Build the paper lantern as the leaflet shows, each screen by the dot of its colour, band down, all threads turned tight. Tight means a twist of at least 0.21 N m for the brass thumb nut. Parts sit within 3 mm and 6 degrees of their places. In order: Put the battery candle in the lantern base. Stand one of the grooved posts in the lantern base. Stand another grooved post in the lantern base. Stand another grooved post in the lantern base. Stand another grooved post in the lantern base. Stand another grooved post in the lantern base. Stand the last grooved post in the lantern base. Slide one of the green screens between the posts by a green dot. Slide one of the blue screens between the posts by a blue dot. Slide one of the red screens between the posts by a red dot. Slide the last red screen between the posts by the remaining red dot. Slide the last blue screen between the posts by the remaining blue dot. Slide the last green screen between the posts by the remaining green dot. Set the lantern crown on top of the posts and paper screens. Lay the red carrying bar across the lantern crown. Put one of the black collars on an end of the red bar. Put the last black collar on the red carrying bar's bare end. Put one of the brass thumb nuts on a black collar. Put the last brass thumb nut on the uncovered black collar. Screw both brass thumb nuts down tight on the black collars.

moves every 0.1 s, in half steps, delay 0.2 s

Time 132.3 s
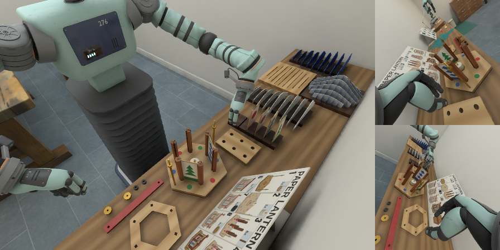C548 R426598294500600500600500508016t513520604i513560605m505536562e337539315 L535626373498600499532501595013t512473605i518448606m503448605e517592460

L529498531502464499500e496506531
L531498529502464499500
L529498528500464500500
L528498529500464500500
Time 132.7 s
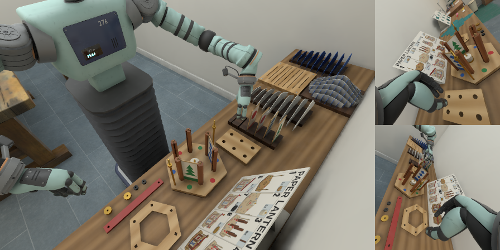C548 R427598294500600500600500508016t513520604i513560605m505536562e337539315 L542626379498600499505501600013t512473605i518448606m503448605e516593468

L528498529502464499500
L528498526502464499500
L529498528502464499500
L528498529502464499500
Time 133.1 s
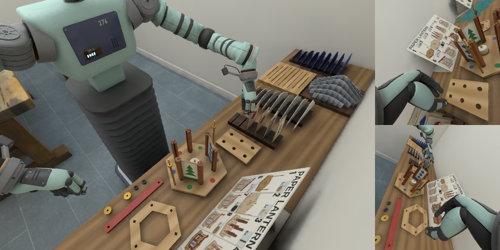C548 R427598294500600500600500508016t513520604i513560605m505536562e337539315 L549627385498600500477500597013t512473605i518448606m503448605e516593474

L528498529499462498500
L529496528499464498500
L529496528502464499500
L528498529502464499500
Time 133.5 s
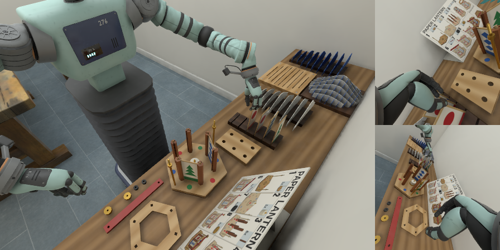C548 R427598294500600500600500508016t513520604i513560605m505536562e337539315 L555627391499600499451500587013t512473605i518448606m503448605e516592478

L526502528502466499500
L520512522502472499500
L514522515499482498500
L506516508499492498500
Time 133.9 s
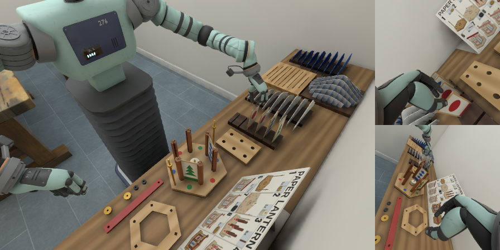C548 R427598294500600500600500508016t513520604i513560605m505536562e337539315 L561628396500600500431500573013t512473605i518448606m503448605e515593480

L501504504
hold
hold
hold
hold
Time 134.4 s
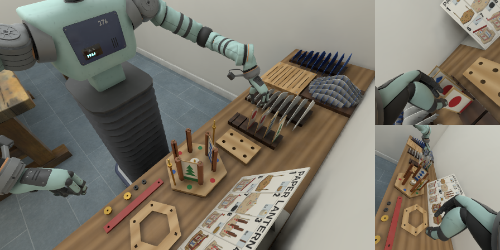C548 R427598294500600500600500508016t513520604i513560605m505536562e337539315 L562631397500600500429500570013t512473605i518448606m503448605e514594480

L497498500
hold
hold
L498496501
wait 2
L502510499501500502500
L502520496
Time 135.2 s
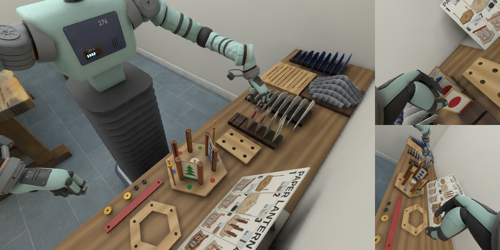C548 R427598294500600500600500508016t513520604i513560605m505536562e337539315 L562631397500600500429500570013t512473605i518448606m503448605e514594480

L500524497
L498522501
L498512504
hold
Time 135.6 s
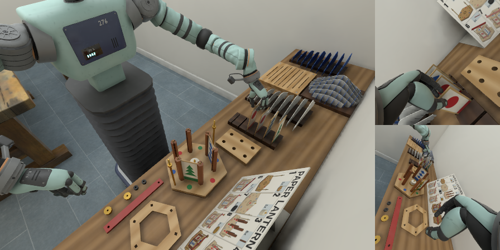C548 R427598294500600500600500508016t513520604i513560605m505536562e337539315 L562636396499600500429499570013t512473605i518448606m503448605e513596479

hold
Lt500496500i500504500m500503500
Lt500494500i500506500m500505500
Lt500494500i500506500m500505500
Lt500494500i500507500m500506500
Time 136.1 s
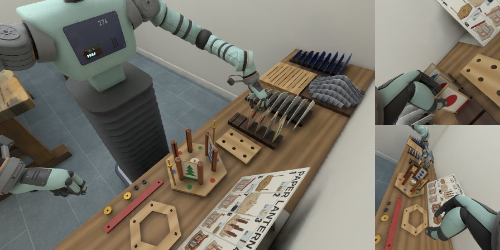C548 R427598294500600500600500508016t513520604i513560605m505536562e337539315 L562637396499600500429499570010t512472605i518449606m503449605e513596479

L498496501t500494500i500506500m500506500
L498490501t500497499i500503499m500501499
L500480500t501493497i499504498m500501499
L500470500t501490496i499505497m500501498
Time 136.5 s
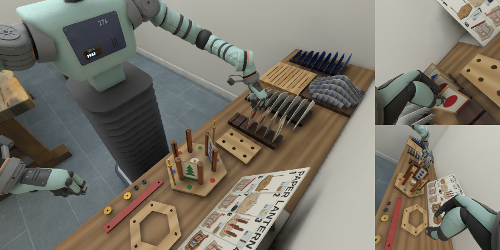C548 R427598294500600500600500508016t513520604i513560605m505536562e337539315 L562636396499600500429499570000t512468606i518455606m503455606e513596479

L500466503
L500476503t501491497i500507498m501504499
Lm501504499
L498496501
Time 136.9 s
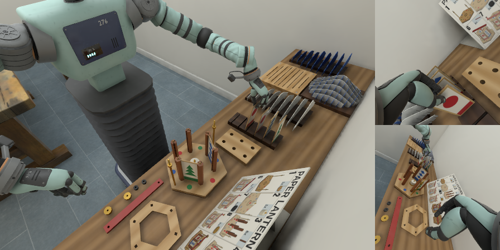C548 R427598294500600500600500508016t513520604i513560605m505536562e337539315 L563631396500600500429500570000t512466604i517455605m503454605e515594479

hold
L496492501
L487474490
L476454476
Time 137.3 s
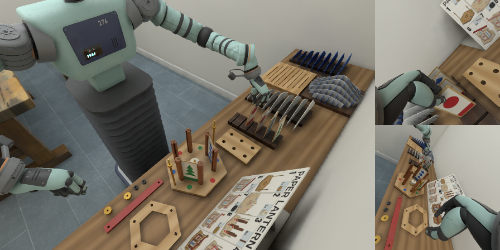C548 R427598294500600500600500508016t513520604i513560605m505536562e337539315 L562630396499600500429499570000t512466605i518456606m504454606e515594479

L460446458499498498500
L446444443
L440442435499500498500e506500442
L438444434499500498500
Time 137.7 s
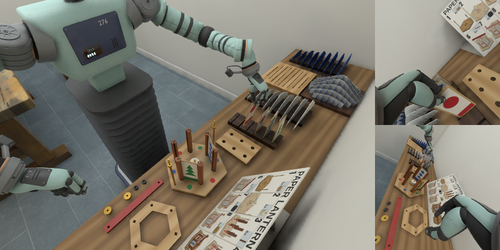C548 R427598294500600500600500508016t513520604i513560605m505536562e337539315 L556621389500600500428500569000t512466605i518456606m504454606e517592473

L438446434499500498500
L437444435499500498500
L438444437499500498500
L438444437498500497500
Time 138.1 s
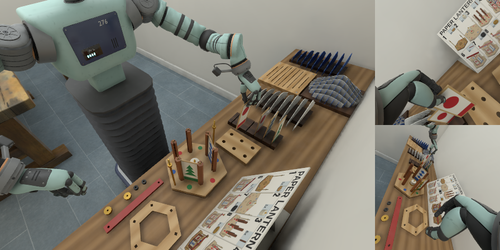C548 R427598294500600500600500508016t513520604i513560605m505536562e337539315 L543609374502600499428502569000t512466605i518456606m504454606e518590458

L438444437
L440444435499500498500
L440446435499498498500
L438444437t502491497m500504498
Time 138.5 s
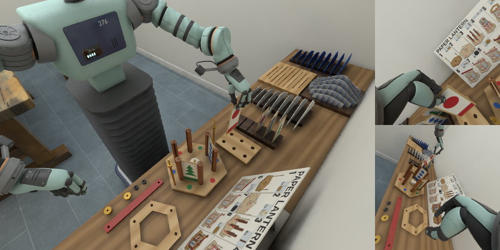C548 R426598294500600500600500508016t513520604i513560605m505536562e337539315 L531599361503600498428504569000t512466605i518456606m504454606e517587446

L438444437496500498500
L439454438
L441484440498500497500
L448518447498500497500
